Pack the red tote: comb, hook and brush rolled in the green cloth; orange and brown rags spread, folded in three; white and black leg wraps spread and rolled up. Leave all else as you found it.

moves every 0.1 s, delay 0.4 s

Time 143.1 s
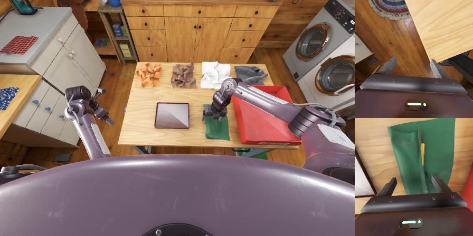C564 R551681339501600499600499496092e597587287 L399659330500600500584499446092e441623252 E500563

R499499499
R498499499500500501497
hold
R498499500500500500497
R498499500
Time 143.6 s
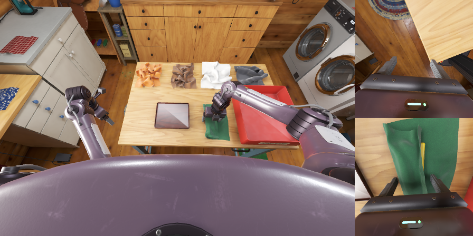C564 R551684338501600500600499496089e596587287 L399659330500600500584499446092e441623252 E500563

R498499499500500500497
R497499498
R497499499500500500497
R498500499
R498500499500500500497
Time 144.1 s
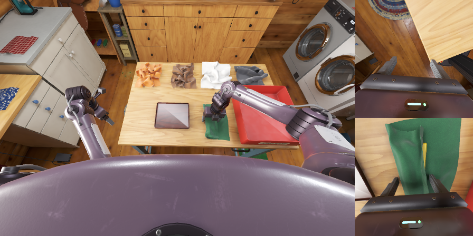C564 R550684339500600500600500496080e596588287 L399659330500600500584499446092e441623252 E500563

R497499499
R497499499500500500497
R498499499
R498499499501500500497
R498499499
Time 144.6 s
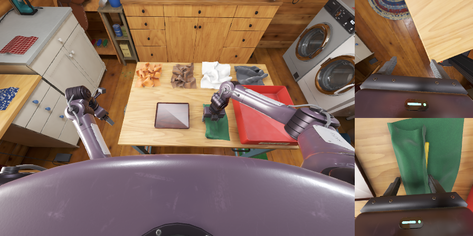C564 R548684339500600499600500496074e595588288 L399659330500600500584499446092e441623252 E500563

R498500499500500500497
R498499499
R498499499500500500497
R498499499
R498499499500501500497
